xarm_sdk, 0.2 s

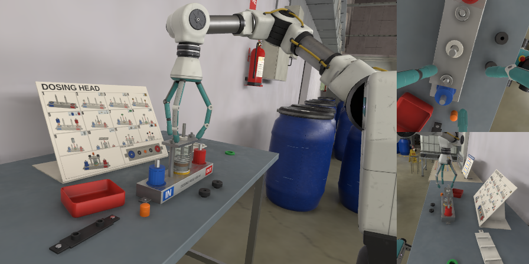R 496 -7 160, 0 0 -100, -97 23 0, 80, tips 0 -49 200, 38 22 198, -40 23 199. Base. Camera 113 584 308, 48 -85 -19, -86 -51 9
arm.set_servo_cartesian([496.4, -7.3, 160.4, 179.8, -0.1, -103.4])
arm.set_gripper_position(391)
arm.move_thumb(0.0, -49.5, 200.0)
arm.move_index(38.3, 22.4, 198.5)
arm.move_middle(-40.0, 22.7, 199.4)
base.move(0.0, 0.0, 0.0)

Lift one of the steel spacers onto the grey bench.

arm.set_servo_cartesian([508.3, -5.6, 155.2, 180.0, 0.0, -123.6])
arm.set_gripper_position(288)
arm.move_thumb(0.0, -37.5, 187.4)
arm.move_index(28.0, 16.2, 173.2)
arm.move_middle(-29.2, 16.5, 176.8)
base.move(-0.1, -0.2, 0.0)
